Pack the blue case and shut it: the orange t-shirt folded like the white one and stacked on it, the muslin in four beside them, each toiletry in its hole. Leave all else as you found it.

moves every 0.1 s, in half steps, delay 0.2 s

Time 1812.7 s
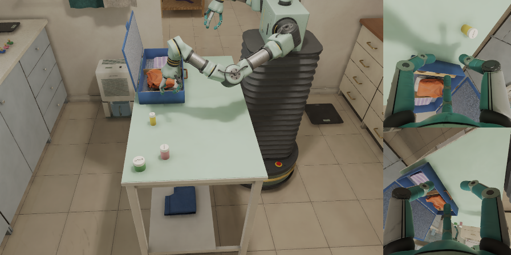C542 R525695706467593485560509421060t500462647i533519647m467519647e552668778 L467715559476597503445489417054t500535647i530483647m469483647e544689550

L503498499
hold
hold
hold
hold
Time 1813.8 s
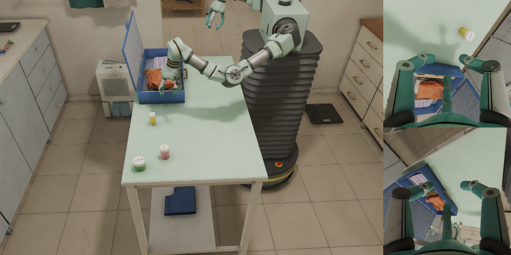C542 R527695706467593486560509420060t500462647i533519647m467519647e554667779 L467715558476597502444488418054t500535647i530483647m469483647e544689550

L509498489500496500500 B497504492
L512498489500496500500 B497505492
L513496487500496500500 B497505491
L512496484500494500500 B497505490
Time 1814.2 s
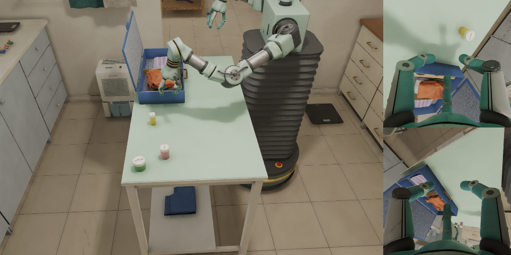C542 R529695707467593486558509419060t500462647i533519647m467519647e557667779 L467715558476597502444488418054t500535647i530483647m469483647e544689549

L512496484500494500500 B497506488
L514496485500494500500 B496507487
L514498481500494500500 B496508486
L517496480500492500500 B495508486
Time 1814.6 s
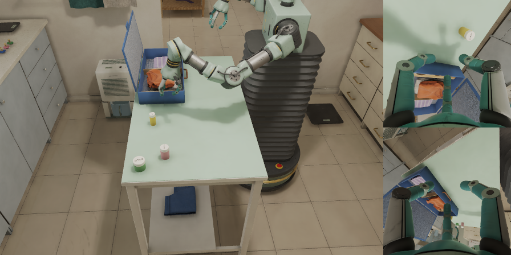C542 R532695707466593487556509418060t500462647i533519647m467519647e562667779 L467715558476597502444487418054t500535647i530483647m469483647e544689547

L517496477500492500500 B495509485
L518496476500492500500 B495509484
L518496476502492501500 B495510482
L519498474500490500500 B494510482
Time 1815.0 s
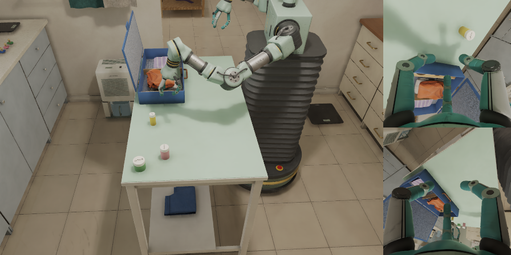C542 R536695708466593489552509415060t500462647i533519647m467519647e569667778 L467715558476597502444487418054t500535647i530483647m469483647e543689545

L521498473500490500500 B494510481
L522498472500490500500 B494510481
L522496472500490500500 B494511480
L521496471500488500500 B494512479
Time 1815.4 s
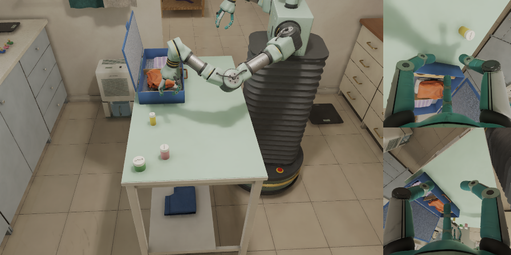C542 R541695708465593490548509413060t500462647i533519647m467519647e578667776 L467715558476597502444488418054t500535647i530483647m469483647e542689541

L522496469500488500500 B493512478
L523498467500488500500 B493513477
L525498468500488500500 B493513477
L526498466500488500500 B493513477
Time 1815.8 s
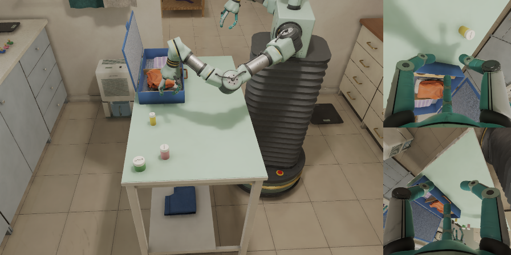C542 R548695709465593493542509410060t500462647i533519647m467519647e589667774 L467715558476597502444487418054t500535647i530483647m469483647e541689537

L524498465500488500500 B493513476
L524496465500488500500 B493513475
L524496465500488500500e517502477 B492514475
L525498464500488500500e517504477 B492514475
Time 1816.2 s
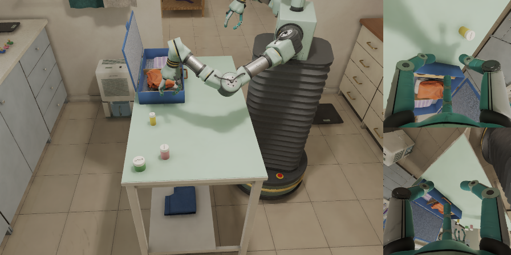C542 R555695708464593495536509407060t500462647i533519647m467519647e600667771 L467715558476597502444487418054t500535647i530483647m469483647e540689533

L528496463500486500500 B492514475
L526496462500486500500 B492514475
L525498464500486500500 B492514474
L525498464500486500500 B492514474
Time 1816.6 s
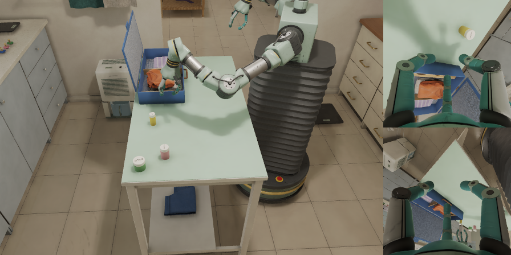C542 R563695707464593498529509405060t500462647i533519647m467519647e612667767 L467715558475597502443487418054t500535647i530483647m469483647e537689528

L525498464500488500500 B492515474
L526496462500486500500 B492515474
L527498460500486500500 B492514474
L526496462501486498500 B492514474
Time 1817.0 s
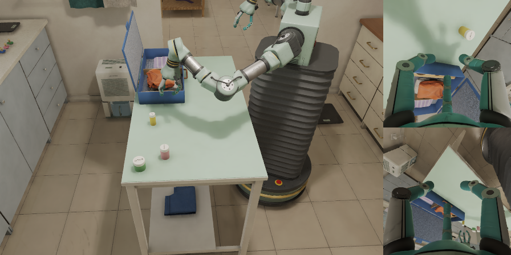C542 R570695706464593500522509403060t500462647i533519647m467519647e624667761 L467715558475597502444487418054t500535647i530483647m469483647e535689523

L527496465501488498500 B493514474
L527496465500488500500 B493514475
L525498464500488500500 B492514475
L525498464500486500500 B492514475
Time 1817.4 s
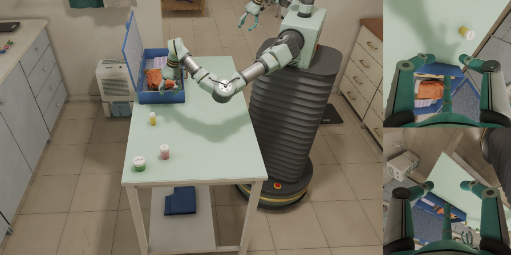C542 R578695704464593503514509401060t500462647i533519647m467519647e636667755 L467715558476597502444488418054t500535647i530483647m469483647e532687518

L528498463500486500500 B492514475
L525496464500486500500 B493514476
L524496465500488500500e520496472 B493513476
L523496467500488500500 B493513476
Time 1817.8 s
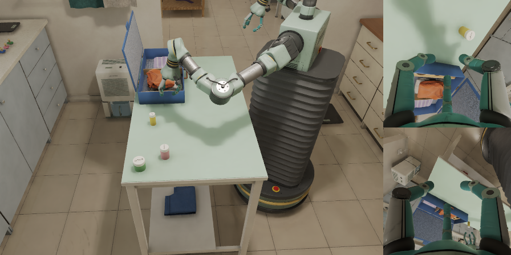C542 R585695702464593506507509401060t500462647i533519647m467519647e647667748 L467715558476597502444488418054t500535647i530483647m469483647e529685513

L525498468500488500500 B493513477
L523496467500488500500 B493513478
L523498467500488500500 B493512478
L522496469500490500500 B493511478
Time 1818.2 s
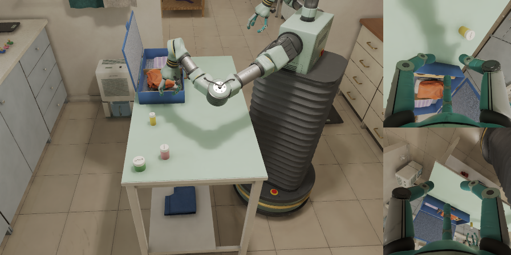C542 R591695699465593508500509400060t500462647i533519647m467519647e656667741 L467715558476597502444487418054t500535647i530483647m469483647e526684509

L524496470500490500500 B494511479
L521496471500490500500 B494511481
L520498472500490500500 B494511481
L519498474500490500500 B494510482
